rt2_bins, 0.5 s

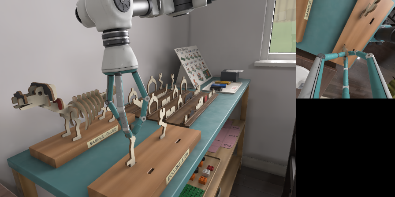R 545 21 127, -7 7 -99, -85 51 10, 7, tips 0 -7 199, 10 6 200, -9 6 200. Base. Camera 471 459 342, 6 -95 -29, -100 -4 -5

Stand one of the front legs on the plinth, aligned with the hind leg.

0 128 128 125 128 128 128 238 128 128 128 128 128 128 128 128 128 128 128 128
